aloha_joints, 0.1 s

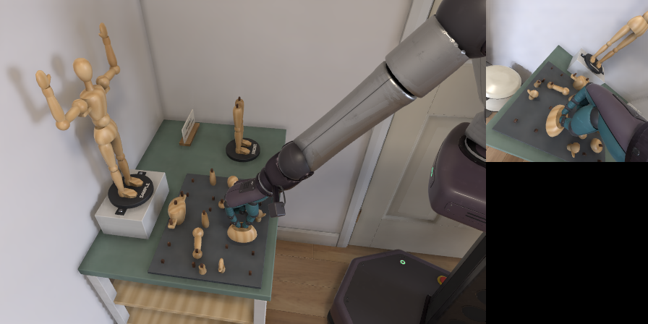R joints -58 51 -21 99 -18 -2 46, 495 360 104, 0 0 -100, 92 38 0, 0, tips 15 37 124, 16 54 125, 7 45 64, -10 43 57, -22 41 52. Torso joints 679. Camera 218 763 745, 41 -62 -67, -84 -55 -1
[-1.016, 0.885, -0.373, 1.732, -0.322, -0.039, 0.798, 0.00, 0.015, 0.037, 0.124, 0.016, 0.054, 0.125, 0.007, 0.045, 0.064, -0.010, 0.043, 0.057, -0.022, 0.041, 0.052, 0.679]

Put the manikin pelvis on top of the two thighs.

[-1.005, 0.860, -0.367, 1.736, -0.327, -0.020, 0.793, 0.00, 0.016, 0.043, 0.122, 0.018, 0.048, 0.123, 0.007, 0.045, 0.064, -0.010, 0.043, 0.057, -0.022, 0.042, 0.052, 0.680]
